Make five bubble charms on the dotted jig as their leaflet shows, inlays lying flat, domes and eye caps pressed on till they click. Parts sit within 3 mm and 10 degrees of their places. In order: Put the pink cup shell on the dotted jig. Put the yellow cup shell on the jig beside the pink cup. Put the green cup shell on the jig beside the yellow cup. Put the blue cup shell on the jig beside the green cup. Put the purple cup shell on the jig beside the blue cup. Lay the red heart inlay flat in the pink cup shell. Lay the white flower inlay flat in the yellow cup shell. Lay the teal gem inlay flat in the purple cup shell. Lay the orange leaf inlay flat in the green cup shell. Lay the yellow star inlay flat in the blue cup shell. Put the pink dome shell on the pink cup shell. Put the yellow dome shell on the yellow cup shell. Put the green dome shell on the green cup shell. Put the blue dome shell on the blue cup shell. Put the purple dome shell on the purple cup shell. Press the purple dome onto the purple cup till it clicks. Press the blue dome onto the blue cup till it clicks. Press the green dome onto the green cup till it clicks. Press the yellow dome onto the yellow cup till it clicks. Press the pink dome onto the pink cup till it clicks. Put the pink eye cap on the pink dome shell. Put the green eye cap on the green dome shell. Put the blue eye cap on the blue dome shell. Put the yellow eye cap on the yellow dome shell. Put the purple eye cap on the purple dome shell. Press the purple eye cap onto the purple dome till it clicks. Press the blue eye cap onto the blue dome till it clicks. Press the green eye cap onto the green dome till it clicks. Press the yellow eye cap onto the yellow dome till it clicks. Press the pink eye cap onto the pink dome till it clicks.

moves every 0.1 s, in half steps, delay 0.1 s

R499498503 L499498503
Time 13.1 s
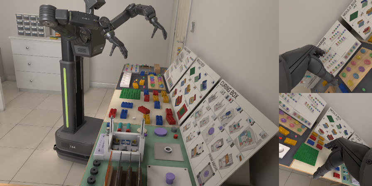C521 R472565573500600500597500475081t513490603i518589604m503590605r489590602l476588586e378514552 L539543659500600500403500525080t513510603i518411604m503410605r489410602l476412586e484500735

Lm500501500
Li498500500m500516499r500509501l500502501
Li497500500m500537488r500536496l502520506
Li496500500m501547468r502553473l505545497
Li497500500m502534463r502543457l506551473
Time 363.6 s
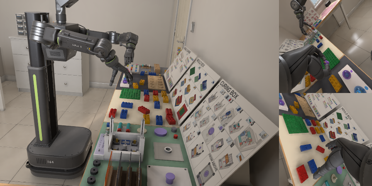C521 R482584502500600500589500546081t513490603i518589604m503590605r489590602l476588586e390531501 L484588606500600499511501599003t515473591i516452592m506463556r492465550l482466545e451555692

hold
hold
hold
hold
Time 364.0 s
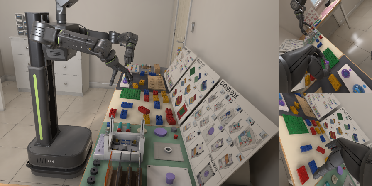C521 R482585502500600500589500547081t513490603i518589604m503590605r489590602l476588586e390531502 L484588606500600499511501599003t515473591i516452592m506463556r492465550l482466545e451555693

L497510507
L495524509500502500500
L496548513500504500500
L495568517500506500500
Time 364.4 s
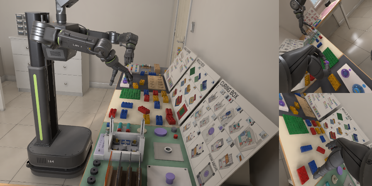C521 R482584502500600500589500547081t513490603i518589604m503590605r489590602l476588586e390531502 L484590607500600499511501599003t515473591i516452592m506463556r492465550l482466545e451556693

L495578521500508500500
L493578521
L495566517502506500500
L496552513
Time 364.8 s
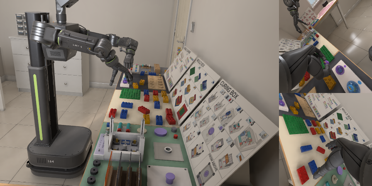C521 R482584502500600500589500547081t513490603i518589604m503590605r489590602l476588586e390531502 L483600609500600499515501599003t515473591i516452592m506463556r492465550l482466545e450562695

L497538507
L499526504t499496498
L498516502
hold
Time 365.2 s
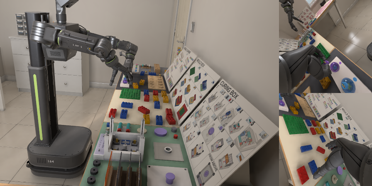C521 R482584502500600500589500547081t513490603i518589604m503590605r489590602l476588586e390531502 L483607611500600500516500599003t515473591i516452592m506463556r492465550l482466545e449566695

hold
hold
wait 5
L498512502
L498524500498500498500e498510498
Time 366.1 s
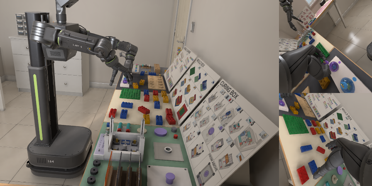C521 R482584502500600500589500547081t513490603i518589604m503590605r489590602l476588586e390531502 L483609611500600500516500599003t514473591i516452592m506463556r492465550l482466545e449566695

L498532500t501497498e497514496
L498530500e497512496
L498524502
L498518502
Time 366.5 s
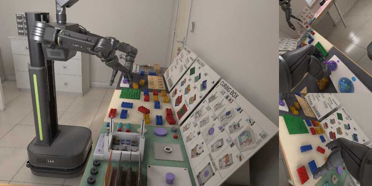C521 R482584502500600500589500547081t513490603i518589604m503590605r489590602l476588586e390531502 L483613611500600500516500599003t514473590i516452592m506463556r492465550l482466545e448568695

hold
hold
hold
hold
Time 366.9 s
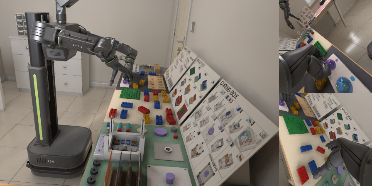C521 R482584502500600500589500547081t513490603i518589604m503590605r489590602l476588586e390531502 L483615611500600499516501599003t515473590i516452592m506463556r492465550l482466545e448569695

Lt500498500i500503499
Lt500499500i500501500
Lt500501500i500499500
Li500499500
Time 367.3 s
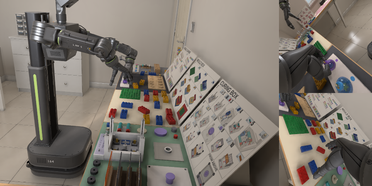C521 R482584502500600500589500547081t513490603i518589604m503590605r489590602l476588586e390531502 L483615611501600499516501599004t514474591i515451592m506463556r492465550l482466545e448569695

Lt500502500i500498500
Lt500503500i500497500
Lt500504500i500496500
Lt500502500i499495500m500500502r500500502l500500501
